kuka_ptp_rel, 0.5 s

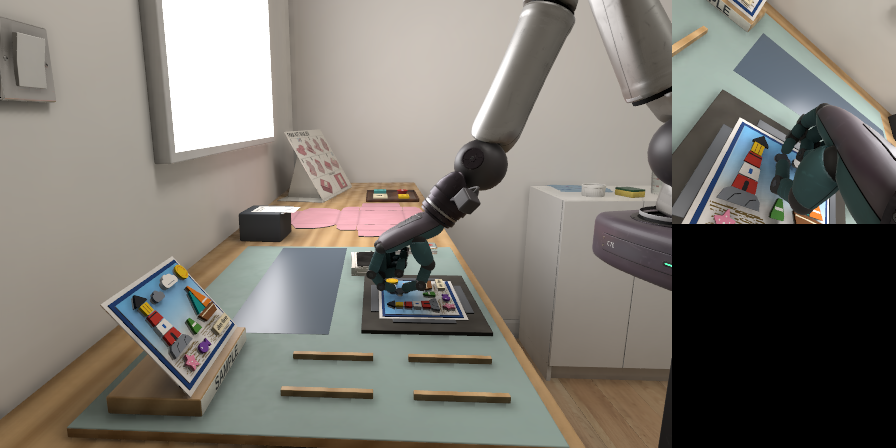R joints 22 30 14 126 37 -18 -33, 490 -78 851, 3 -1 -100, 95 -32 3, 1, tips 17 34 106, 18 57 108, 6 43 68, -10 41 60, -21 40 55. Torso joints 655. Base. Camera 703 597 1123, -16 -96 -22, -99 17 -2

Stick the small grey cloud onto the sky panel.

PTP_REL {A1 0.77, A2 0.85, A3 0.54, A4 -0.68, A5 -1.55, A6 0.18, A7 0.05}
GRIP(0.0)
